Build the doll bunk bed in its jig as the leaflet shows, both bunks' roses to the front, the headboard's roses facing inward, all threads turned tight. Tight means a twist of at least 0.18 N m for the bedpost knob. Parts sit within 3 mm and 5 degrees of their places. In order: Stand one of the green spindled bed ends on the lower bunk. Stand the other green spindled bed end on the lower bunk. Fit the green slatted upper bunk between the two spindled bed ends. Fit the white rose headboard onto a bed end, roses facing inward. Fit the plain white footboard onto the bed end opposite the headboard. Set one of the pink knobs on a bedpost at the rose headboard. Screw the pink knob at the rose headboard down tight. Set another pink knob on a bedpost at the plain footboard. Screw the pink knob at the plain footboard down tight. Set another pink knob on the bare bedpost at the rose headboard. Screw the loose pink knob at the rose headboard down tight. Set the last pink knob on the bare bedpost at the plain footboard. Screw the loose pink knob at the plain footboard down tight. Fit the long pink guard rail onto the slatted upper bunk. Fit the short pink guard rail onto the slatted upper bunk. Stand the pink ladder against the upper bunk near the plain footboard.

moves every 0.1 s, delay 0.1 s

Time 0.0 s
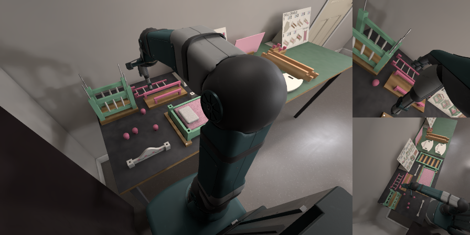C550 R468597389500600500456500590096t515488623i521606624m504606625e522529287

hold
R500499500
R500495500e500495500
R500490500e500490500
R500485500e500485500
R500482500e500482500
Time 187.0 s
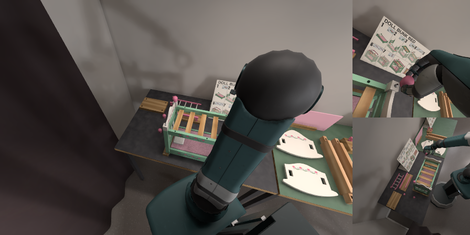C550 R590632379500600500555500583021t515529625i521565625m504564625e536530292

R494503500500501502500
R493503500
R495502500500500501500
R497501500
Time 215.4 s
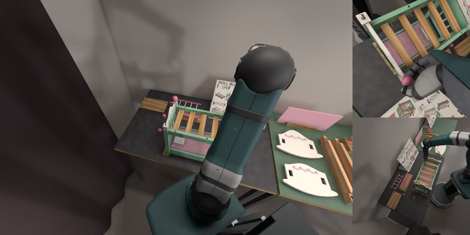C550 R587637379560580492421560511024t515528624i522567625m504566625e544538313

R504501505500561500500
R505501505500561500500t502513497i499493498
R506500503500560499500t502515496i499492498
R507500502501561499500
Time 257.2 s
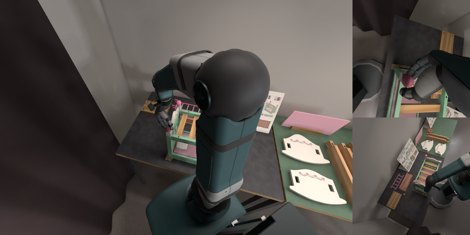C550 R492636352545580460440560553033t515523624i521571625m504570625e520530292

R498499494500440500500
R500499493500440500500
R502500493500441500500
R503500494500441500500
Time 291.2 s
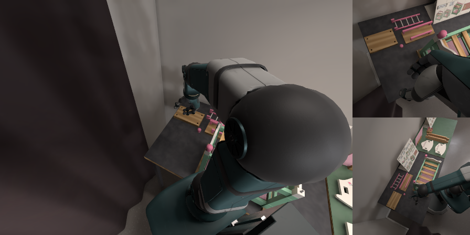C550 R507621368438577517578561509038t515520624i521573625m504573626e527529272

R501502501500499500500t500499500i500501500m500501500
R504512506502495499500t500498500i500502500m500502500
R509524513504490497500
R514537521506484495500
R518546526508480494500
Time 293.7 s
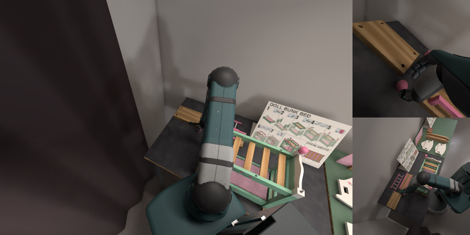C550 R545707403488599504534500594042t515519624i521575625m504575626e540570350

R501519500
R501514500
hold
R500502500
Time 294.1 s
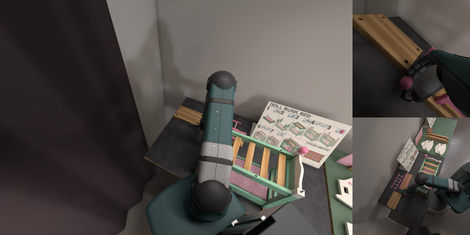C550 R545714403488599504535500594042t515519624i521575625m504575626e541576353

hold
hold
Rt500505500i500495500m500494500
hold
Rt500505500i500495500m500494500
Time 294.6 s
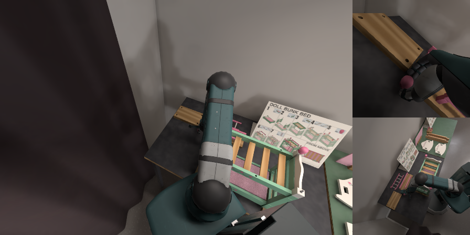C550 R545714403488599504535500594037t515521624i521573625m504572626e541577353

Rt500504500i500495500m500494500
Rt500504500i500495500m500494500
Rt500504500i500495500m500494500
Rt500504500i500495500m500494500
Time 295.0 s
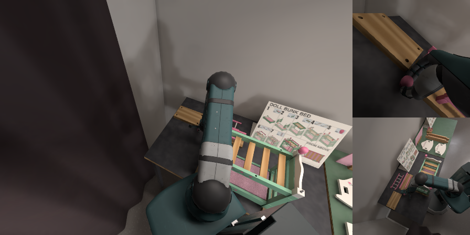C550 R545714403488599504535500594026t515525624i521567625m504565626e541577353

Rt500499500i500499500m500494500
Rt500501499i500498499m500499499
Rt501507499i500496499m501499499
Rt501512497i500494498m501499498
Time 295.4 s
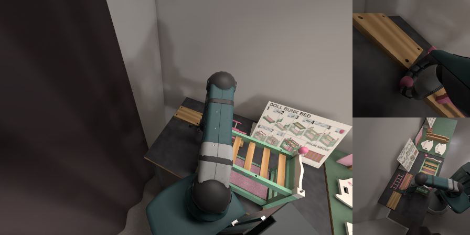C550 R545714403488599504535500594023t515525624i521565625m504561626e541577353

Rt501512498m500497499
Ri500493498m500496498
Ri499492498
hold
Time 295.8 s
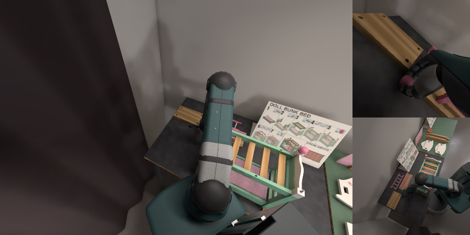C550 R545714403488599504535500594021t515528624i522565625m504561625e541577353

Rt501511497
Ri500492498
R500498500t501512497
R500492500
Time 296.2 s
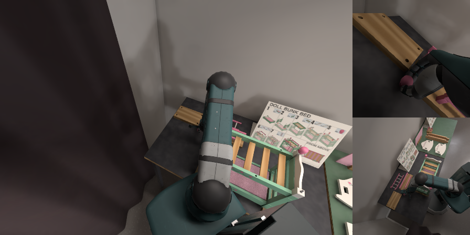C550 R545714403488599504535500594020t515528624i521565625m504561625e541577353

R500486500
R500489500
hold
hold
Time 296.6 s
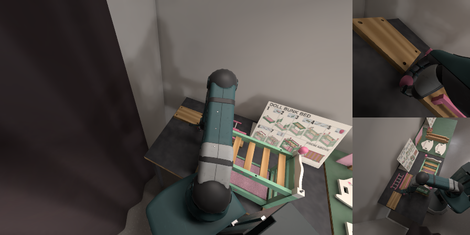C550 R545710404488599504535500594020t515528624i521565625m504561625e541573352

hold
R494485500498499500500
R487469499495497501500
R484452495494497501500
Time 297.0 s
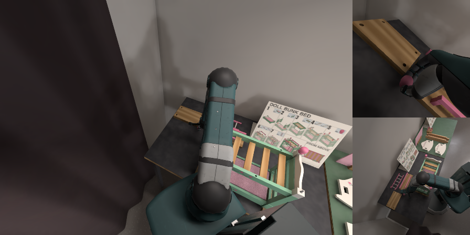C550 R543707403488599502533502594020t515528624i521565625m504561625e540571350

R486442490495497501500
R492436486497499501500
R497434483
R502434480500501500500
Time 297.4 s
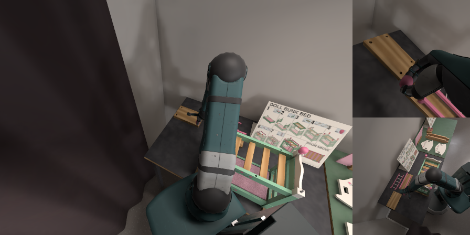C550 R539683399487599497531507595020t515528624i521565625m504561625e535552336

R504434479501502500500
R506435478502502500500
R506435477502502500500
R507435477502503500500
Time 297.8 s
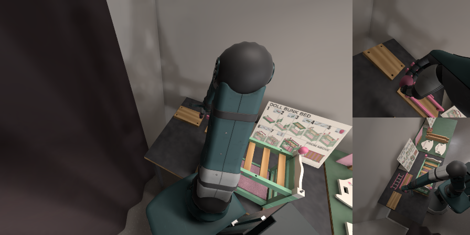C550 R541655390487599500533505594020t515528624i521565625m504561625e532535311

R507436477502503500500
R507438479502503499500
R506443480501502499500
R505455484501502500500
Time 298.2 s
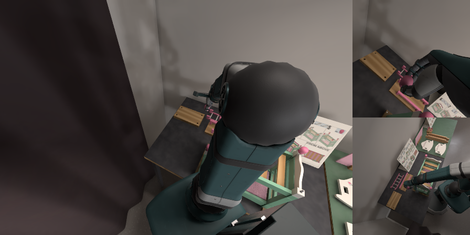C550 R543629381488599504537501593020t515528624i521565625m504561625e527529282

R504469489
R503483495500501500500
hold
hold
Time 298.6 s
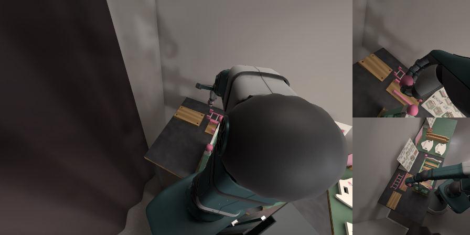C550 R544618377488599505539500592020t515528624i521565625m504561625e524529269

Ri499491498m500497500
hold
B494500493
B485500481
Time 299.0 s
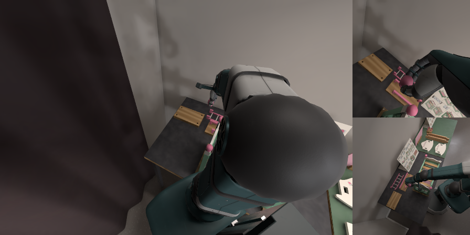C550 R544618377488599505539500592020t515528624i521565626m504561626e524529269

B474501467
B464501456
R501500499 B454502446
B447503436
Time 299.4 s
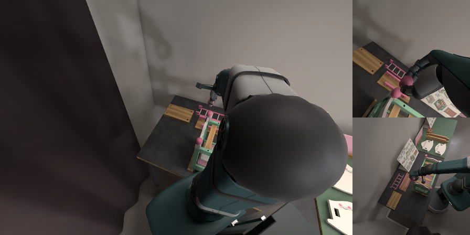C550 R545618377488599505539500592020t515528624i521565626m504561626e523529270

R501499498 B443503429
B440504425
B438504422
R501500499 B439504423
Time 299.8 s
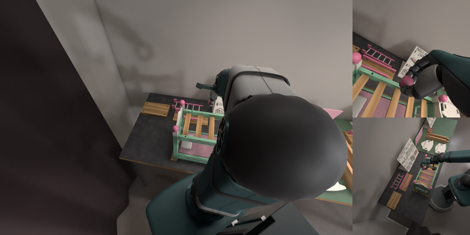C550 R545618377488599505539500592020t515528624i521565626m504561626e523529271

B443504428
B449503435
B456502445
R499500501 B464502456
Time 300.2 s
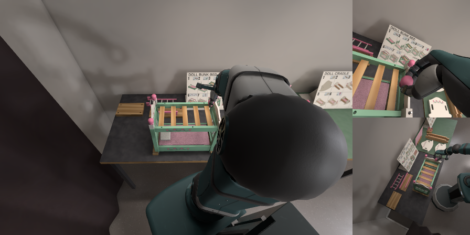C550 R545618377488599505539500592020t515528624i521565626m504561626e523529271

B474501467
R499500501 B486501482
hold
R498501502
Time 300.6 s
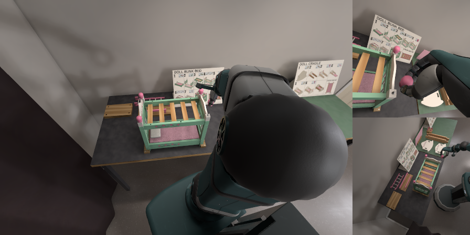C550 R544618377488599505539500592020t515528624i521565626m504561626e524529269

hold
hold
hold
hold
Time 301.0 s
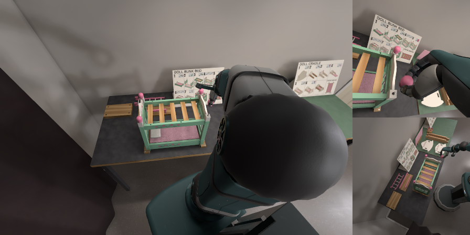C550 R544618377488599505539500592020t515528624i521565626m504561626e524529269

R504510501 B500500500
R507520502499501499500
R508526502
R506525502
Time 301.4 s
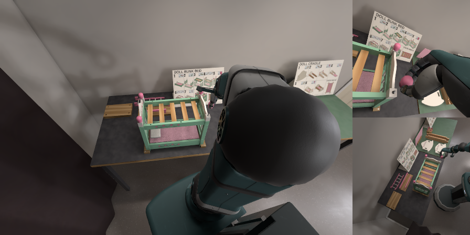C550 R546623378489599504539500592020t515528624i521565626m504561626e525529272

R504520500
R502514500
R501507500500500500500
hold
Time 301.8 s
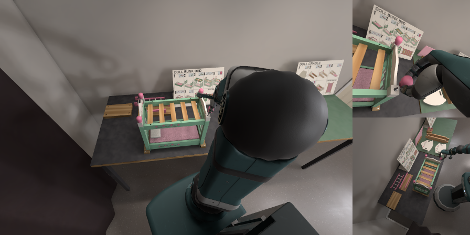C550 R547631378489599504540501592020t515528624i521565626m504561626e526528278

hold
R498502498499500501500
R496504496
R495504496
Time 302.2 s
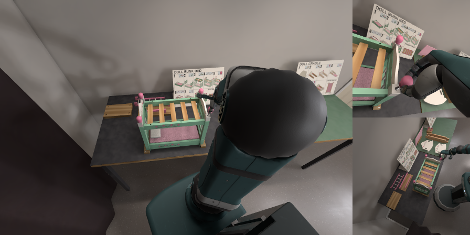C550 R547632377489599503540502592020t515528624i521565626m504561626e527528278

R495502496500500501500
R497502497
R499502499
R500502500
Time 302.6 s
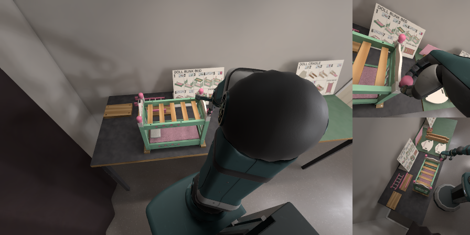C550 R545633376488599503540502592020t515528624i521565626m504561626e526528277

R500503500
R500503500
R500503500
hold
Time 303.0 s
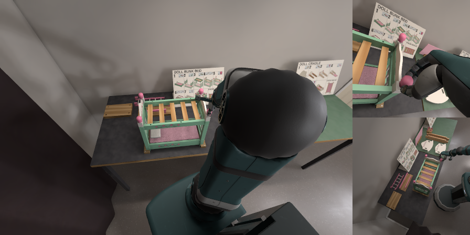C550 R545634376488599503540502592020t515528624i521564626m504561626e527528278

R500503500
hold
hold
hold
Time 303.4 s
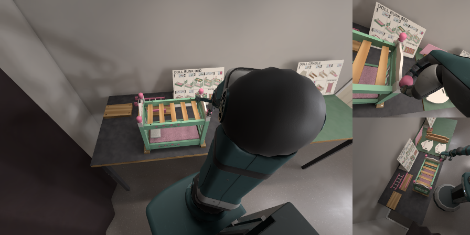C550 R545635376488599503540502592020t515528624i521564626m504561626e527528279

hold
R500501500
R500502500
R500502500
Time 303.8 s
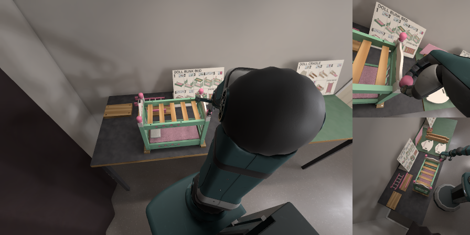C550 R545635376488599503540502592020t515528624i521565626m504561626e527528279

R500502500
hold
hold
hold
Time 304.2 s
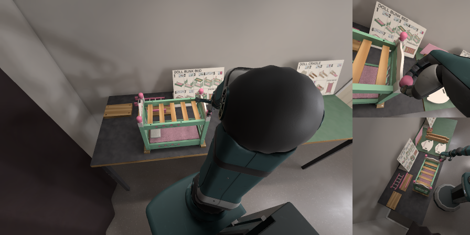C550 R545636376488599503540502592020t515528624i521565626m504561626e527529280

Rt500509498i500493498m500498499
Rt500503499i500498499m500499499
Rt500499500i500501500m500501500
Rt500497500i500503500m500503500
Rt500495500i500505500m500505500
Rt500494500i500506500m500510500
Rt500498500i500503500m500507500
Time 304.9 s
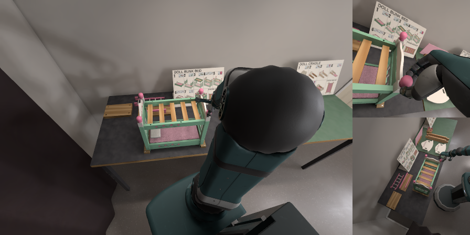C550 R545636376488599503540502592029t515523624i521569626m504565626e527528280

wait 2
Rt500501500
R500500500499498499500
R499500502492492497500
R498499504483483494500
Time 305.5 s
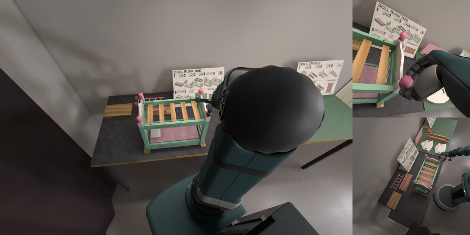C550 R545636376488599502539503592034t515523624i521571626m504571626e527528280

R497500506474472492500
R496500507469462491500
R495500506470456493500
R494500504473452495500
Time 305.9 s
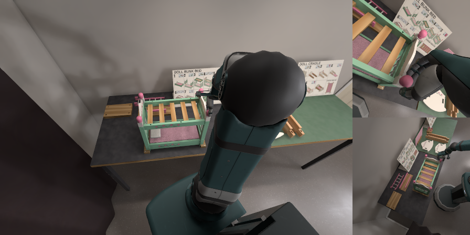C550 R545635377504595468505532595034t515523624i521571626m504571626e529530292

R494500501479449497500
R494500499485446498500
R495500496492445499500
R496500495497444500500
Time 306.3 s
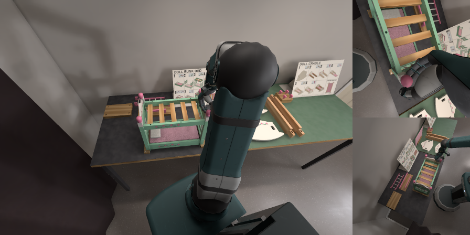C550 R544635377535582455454557568034t515523624i521571626m504571626e530534306

R498500494499444500500
R499500494500445500500
R501500494500444500500
R502500494500443500500
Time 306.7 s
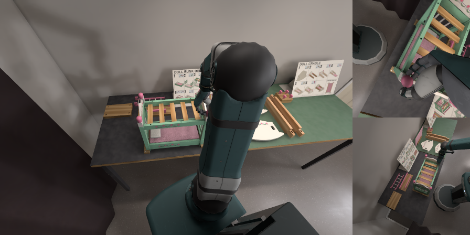C550 R544635376560580497420560504034t515523624i521571626m504571626e529532303

R503500494500444500500
R504500495500444500500
R505500496499445500500
R505500497499449500500
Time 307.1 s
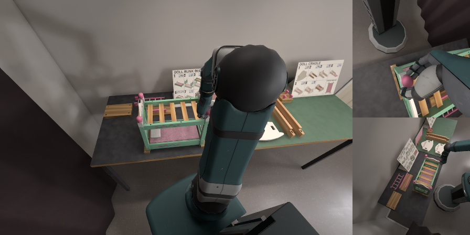C550 R544635376543580542442560445034t515523624i521571626m504571626e528531296

R503500499500467500500
R501500500500487500500
hold
hold
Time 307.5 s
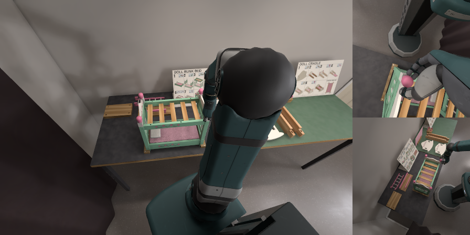C550 R544635375518580557476560424034t515523624i521571626m504571626e528530293

R500501500t500505500i500493500m500494500
R500503500500502500500
R500503501500503500500t500505500i500498500m500494500
R499502502500506500500t500502500m500500499
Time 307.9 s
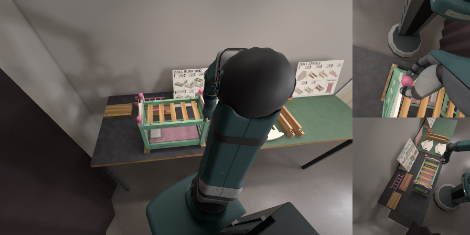C550 R545635375519580557475560424027t515526624i522567626m504567626e529530294

R498501501500514500500t500506498i499493498m501497498
R498501501500525500500t500511497i499489497m501495498
R496500502500540500500
R496500504500553500500t502511497
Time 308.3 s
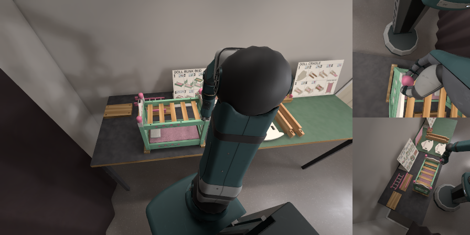C550 R544636376530580552460560431024t515527624i521566626m504566625e528530295

R496500506500559500500t502513497i499491498
R497500507501560500500i499490497m500495498
R499500507501560500500t502515496i499489497m500494498
R500500507501560500500
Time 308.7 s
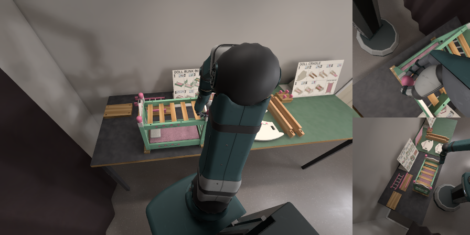C550 R544636376559580514422560481024t515527624i521565626m504566625e528532302

R502500507500561500500
R503500507500561500500t502516496
R505500506501561500500
R506500505501561500500
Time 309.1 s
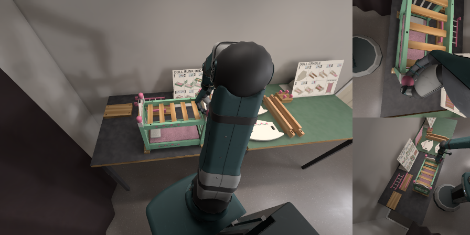C550 R544636377548580463436561547023t515527624i521565626m504565625e530534308

R506500503500561500500
R507500502500560500500
R507500501500560500500
R507500499500561500500
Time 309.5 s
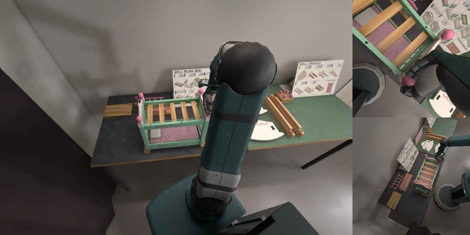C550 R544636377503580440496561579023t515527624i521565626m504565625e533535309

R506500498500561500500
R506500496500560500500
R505500495500560500500
R503500494500560500500
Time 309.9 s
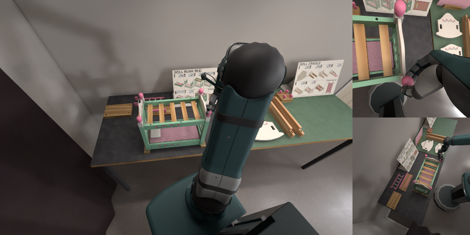C550 R545636377456580459559560554023t515527624i521565626m504564625e534533305

R502500494500561500500t502516495m501496499
R501500494500561500500
R499500494500561500500
R497500494499561500500
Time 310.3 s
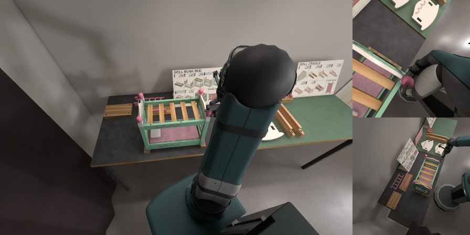C550 R546636376440580508579560490023t515527624i521565626m504565625e532531298

R496500495499560500500
R495500496500560500500
R494500497500560500500
R494500499500556500500
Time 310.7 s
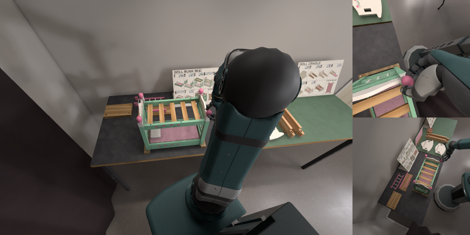C550 R545636376468580551542560432023t515527624i521565626m504565625e530530293

R496500500500537500500
hold
R500500501500502500500
hold
